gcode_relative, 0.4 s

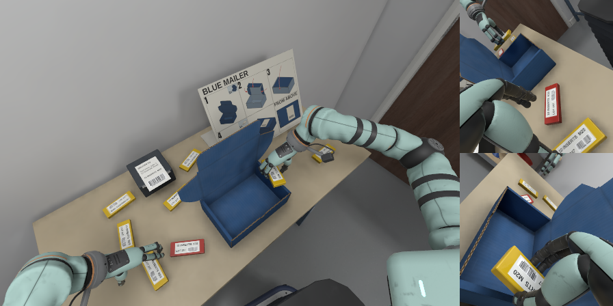R 481 -107 126, 0 0 -100, 17 99 0, 35, tips 13 15 105, 18 62 105, 4 63 105. L 399 316 120, -1 0 -100, -22 98 0, 81, tips 13 10 103, 18 -89 104, 3 -90 105. Base. Camera 225 163 695, 54 -26 -80, -44 -90 -1

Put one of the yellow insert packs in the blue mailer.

T1 G91 G1 X-15.3 Y56.1 Z-43.3 A0.0 B-0.1 C18.7 S20.1
T2 G91 G1 X0.0 Y0.7 Z-0.4
